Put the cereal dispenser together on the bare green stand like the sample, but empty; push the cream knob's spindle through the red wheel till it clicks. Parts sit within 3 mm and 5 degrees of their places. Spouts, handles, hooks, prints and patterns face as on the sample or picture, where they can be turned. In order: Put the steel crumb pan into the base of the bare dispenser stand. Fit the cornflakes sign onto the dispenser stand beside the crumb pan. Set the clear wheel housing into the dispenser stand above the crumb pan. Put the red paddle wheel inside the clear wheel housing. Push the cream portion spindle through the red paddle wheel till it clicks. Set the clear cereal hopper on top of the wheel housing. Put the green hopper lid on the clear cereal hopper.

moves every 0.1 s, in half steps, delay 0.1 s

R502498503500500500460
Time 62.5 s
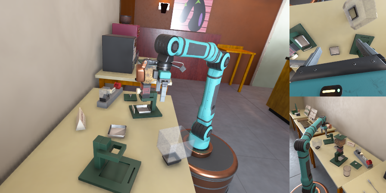C524 R525573423500600500509500400110

R501498502500498500460
R499500503500496500460
R495504503499488503460
R492510506499482503463
R487516506501472504500
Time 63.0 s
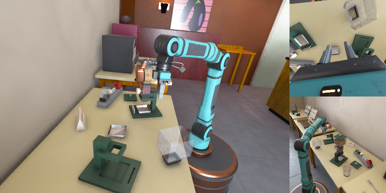C524 R524574423499600500514500401025

R486522507502464506500
R480526506500456507500
R478530507501452509500
R478530507501450509500
R477532506503450508500
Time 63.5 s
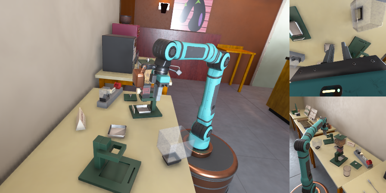C524 R520579424495600500541502409025

R477532506504450509500
R477532506504450509500
R477532506506450508500
R478530507506450508500
R477530506506450508500
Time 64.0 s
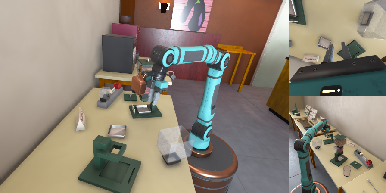C524 R515586425490599501568508427025

R477530506506450508500
R477530506507450507500
R476530504507450507500
R478532503508450509500
R479532505508450509500
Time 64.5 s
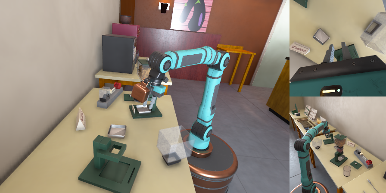C524 R510592425484599501588514455025

R479532505508450509500
R479530505510450508500
R476532504510450508500
R476532504511450509500
R476532504511450509500
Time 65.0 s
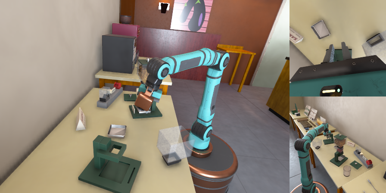C524 R506599426479598501597521488025

R479532505513450508500
R478532503513450508500
R478530503514452507500
R478530503514452507500
R479530505514452507500
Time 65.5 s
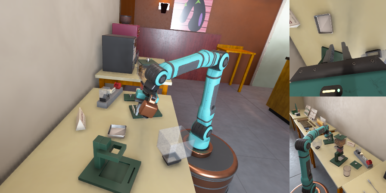C524 R501606426473596502594526522025

R477532506514452507500
R477530506514452507500
R477532506516452509500
R477530506517452508500
R477530506517452508500
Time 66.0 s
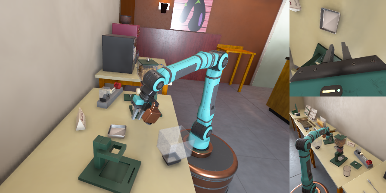C524 R496612427468595502580526553025

R479530505517452508500
R479532505517452508500
R479532505520452508500
R477532506520452508500
R476534504520454508500
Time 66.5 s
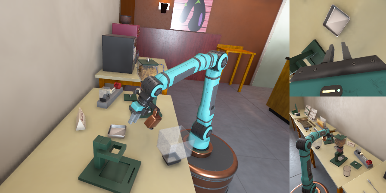C524 R492619427462593503558521579025

R478536503520454508500
R479536502522454507500
R478536500522454507500
R480536499522454507500
R480536499522456507500
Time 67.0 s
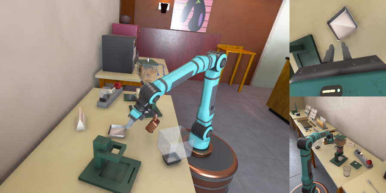C524 R487627427457590503529511595025

R482532498522456507500
R484528499522460507500
R486524497519466506500
R487522499515474504500
R490518500509482503500
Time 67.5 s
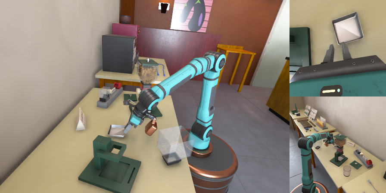C524 R484633427452588504504498600025

R491514501506490501500
hold
hold
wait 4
R504494502
hold
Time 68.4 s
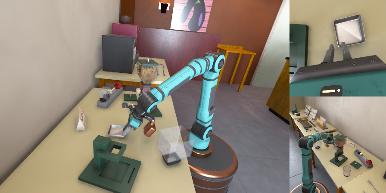C524 R483635427452588504500495600025

hold
R502496503
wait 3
R497504502
R491514501
R482530502501500502500
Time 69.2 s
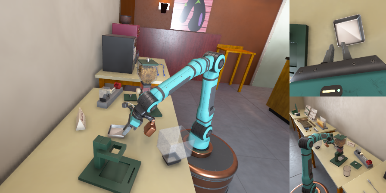C524 R482635427452588504500495600025

R478538503
R478538503
R482530502
R489518502
hold
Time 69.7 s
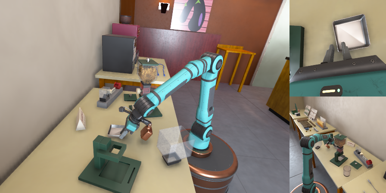C524 R478642427451587504500495600025

hold
R501498502500498500475
hold
hold
hold
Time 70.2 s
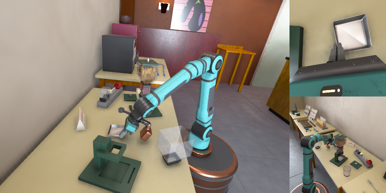C524 R478642427451587504499495600002

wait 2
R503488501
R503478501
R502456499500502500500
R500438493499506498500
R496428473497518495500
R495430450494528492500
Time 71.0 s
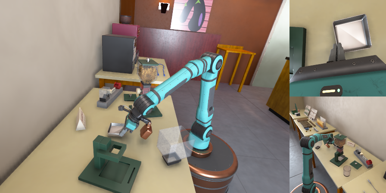C524 R478636426452588504500495600002

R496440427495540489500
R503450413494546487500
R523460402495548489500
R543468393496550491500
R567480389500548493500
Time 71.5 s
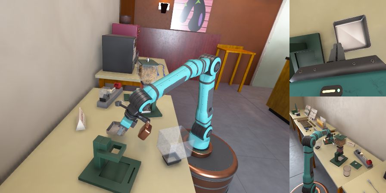C524 R479626411461591513527498596000

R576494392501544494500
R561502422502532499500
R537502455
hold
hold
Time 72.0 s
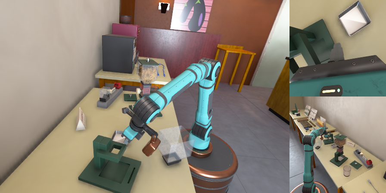C524 R489625395467592522549496587000

hold
hold
R497496509500498500524
R491494518498498501500
R479494536497494499500
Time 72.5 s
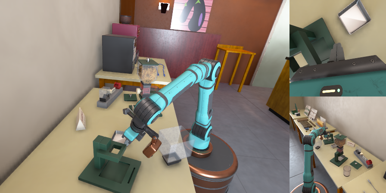C524 R489626395467592522549496587021

R468494553494490499500
R459498579493484500500
R456500598491478501500
R474506617493472505500
R496514626495468511500
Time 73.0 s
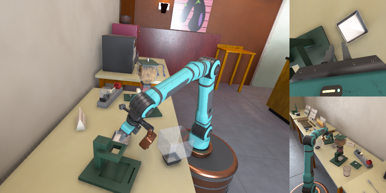C524 R483626407466593515541500591024

R525520626496464515500
R542524619497464517500
R547528604500468517500
R542530583500474514500
R528530556501482512500
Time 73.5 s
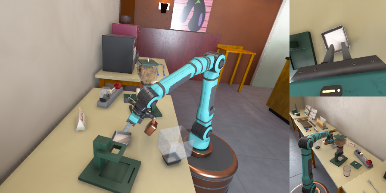C524 R487630430455589505519505598024

R514524534
R504516517
R501508509500498500500
R502502503
hold
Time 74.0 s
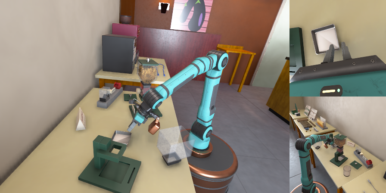C524 R489635435451587502513505599024

hold
R497506502
R491516504
R483528504
R478536503
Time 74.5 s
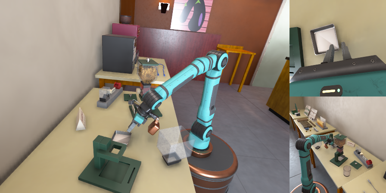C524 R488637435452587502512505599024

R479534502
R485528503
R491518501
R497508502
hold
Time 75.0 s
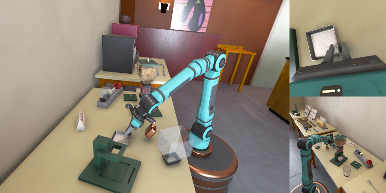C524 R485643435452587502513505599024

R501498502500498500476
hold
hold
R501496502500500500500
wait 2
R501488502
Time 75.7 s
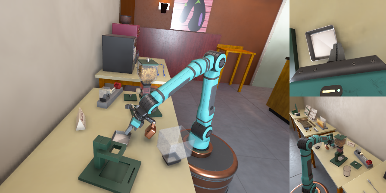C524 R485643435452588502512505599002

R501478502
R502458499500502500500
R503442493499504498500
R503428476499510488500
R503424459500516478500
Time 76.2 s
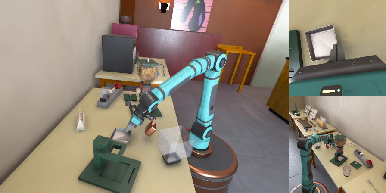C524 R485636434453588503514504599002

R503428437500524471500
R506440423502528467500
R511454410504532466500
R517470401506534467500
R529484390507536468500
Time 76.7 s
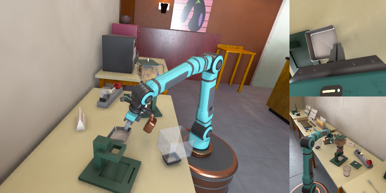C524 R486625420474596511532498595002

R544494380508534473500
R559500377508530483500
R565504376505524494500
R554510373501516509500
R535516374499506523500
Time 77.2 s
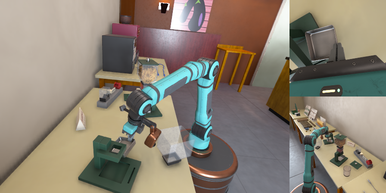C524 R496625396487597519549490587002

R508530395497496531500
R489538420497484538500
R468542454497476538500
R458540478498468536500
R454530497498468528500
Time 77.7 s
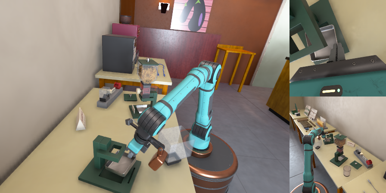C524 R494633381464592516542501591002

R460520508499470523500
R469510511499478516500
R480504514500484510500
hold
hold
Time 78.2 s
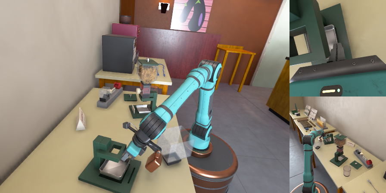C524 R488636382453588510528505596002

hold
R501496502
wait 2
R501502502498498501500
R503508501
R503516501
R503518501
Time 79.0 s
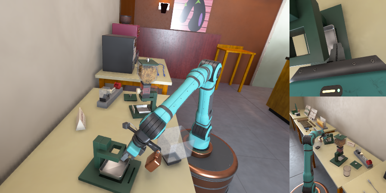C524 R487637382452588509527505596002

R501518502
R501516502
hold
hold
hold
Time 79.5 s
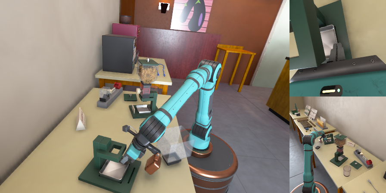C524 R487640382452587509527505596002

R502500503500500500513
hold
hold
hold
R503494501
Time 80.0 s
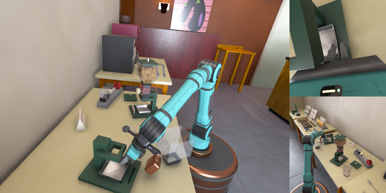C524 R488641382452587509527505596015

R506488501
R512476499
R521460495
R531446486498504497500
R539442471493514493500
R542444462489526488500
